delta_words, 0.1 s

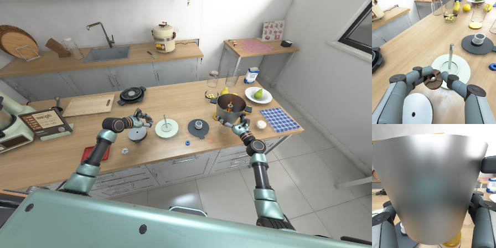R 255 536 490, -32 0 95, 95 0 32, 126, tips 0 -75 145, 12 69 147, -12 66 147. L -231 592 498, 40 62 67, 75 19 -63, 24, tips 0 22 145, 12 -10 143, -12 -27 147. Base. Head 8 52. Camera 763, 0 79 61, 100 0 0

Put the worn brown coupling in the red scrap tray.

R up 1 tipaway 0 close 15t500544506i500454503m500468503 L left 48 down 14 near 20 tipaway 0 close 12t500496500i500495502m500513497
